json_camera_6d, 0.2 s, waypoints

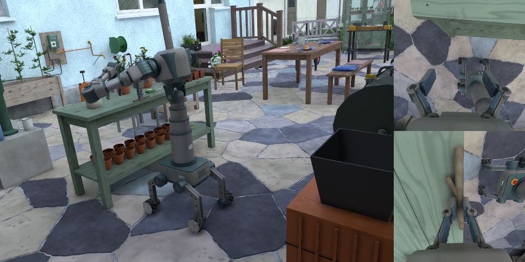R -460 -270 2707, 9 94 33, 79 14 -60, 13. L -580 -235 2327, -8 89 45, 61 -31 73, 96. Base. Camera 1408, -9 -94 -33
{"right": {"position": [-0.460, -0.270, 2.707], "rotation": [0.612, -0.314, 0.726, 0.786, 0.143, -0.601], "gripper": 0.013}, "left": {"position": [-0.580, -0.235, 2.327], "rotation": [-0.790, -0.328, 0.517, 0.608, -0.313, 0.730], "gripper": 0.096}, "base": [0.000, 0.000, 0.000]}

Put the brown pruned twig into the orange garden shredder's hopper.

{"right": {"position": [-0.460, -0.268, 2.709], "rotation": [0.611, -0.313, 0.728, 0.788, 0.144, -0.599], "gripper": 0.000}, "left": {"position": [-0.581, -0.235, 2.328], "rotation": [-0.790, -0.328, 0.518, 0.608, -0.313, 0.730], "gripper": 0.096}, "base": [0.000, 0.000, 0.000]}
